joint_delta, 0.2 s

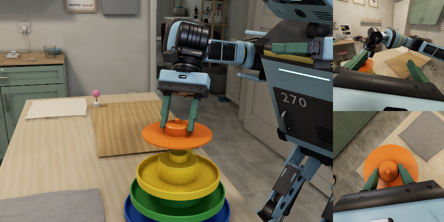R joints 126 12 -81 69 -99 75 24, 665 8 210, 41 29 -86, 57 -82 0, 53. L joints 85 36 -20 143 -114 65 18, 413 74 369, 53 -85 -7, -84 -51 -19, 110. Torso joints 381. Base. Camera 1109 558 493, -57 -75 -33, -80 60 2

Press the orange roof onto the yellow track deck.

R497469489459497481491488 L504499499500500502502500 T499 B500500500
